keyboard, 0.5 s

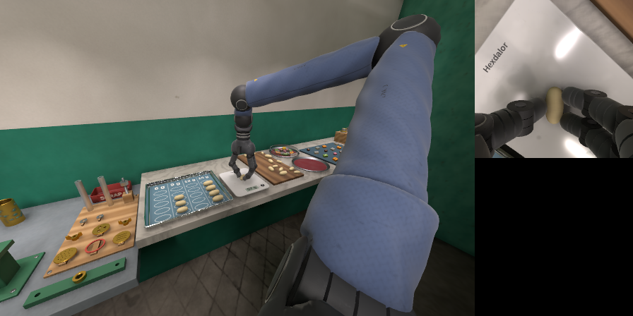R 24 363 670, 0 100 1, 90 1 -43, 14, tips 0 -19 176, 15 18 178, -15 18 178. Base. Head -56 22. Camera 407, 0 38 92, 100 0 0

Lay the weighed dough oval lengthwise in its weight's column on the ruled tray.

> a21 r29 s23 e5 x14 middle 0 -1 0
